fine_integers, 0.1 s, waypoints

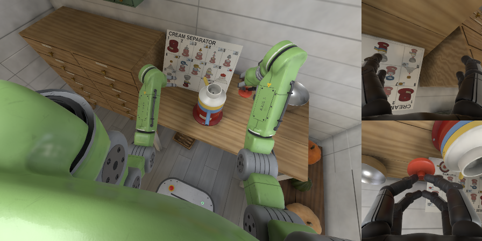R 610 -64 258, 47 11 -87, -24 97 -1, 9, tips 18 -13 146, 18 12 146, -18 6 144, -18 -7 143. L 575 357 132, 58 26 -77, -40 92 0, 126, tips 19 83 141, 18 -83 141, -18 -83 141, -18 83 141. Base. Camera 93 27 735, 44 19 -88, 40 -92 0
61023,-6385,25759,-3195,26158,710,920,1839,-1299,14623,1842,1221,14574,-1842,595,14350,-1842,-657,14329,57460,35708,13244,-4975,24065,1856,12610,1859,8329,14092,1842,-8300,14109,-1842,-8348,14109,-1842,8307,14102,0,0,0

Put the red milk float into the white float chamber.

60114,-2943,26169,-3869,26094,962,0,1839,-471,14305,1842,64,14144,-1842,111,14153,-1842,-174,14134,57460,35695,13251,-4971,24066,1847,12610,1859,8354,14123,1842,-8333,14078,-1842,-8376,14098,-1842,8387,14063,-69,-10,5
